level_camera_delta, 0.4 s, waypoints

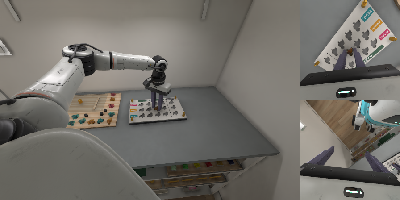R 321 103 -81, 0 100 0, -73 0 68, 128. L 40 449 489, 0 100 0, -84 0 55, 29. Base. Head 43 39. Camera 486, 0 63 78, 100 0 0

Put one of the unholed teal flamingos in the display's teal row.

R500500500 L470468496500481500504 B500500500
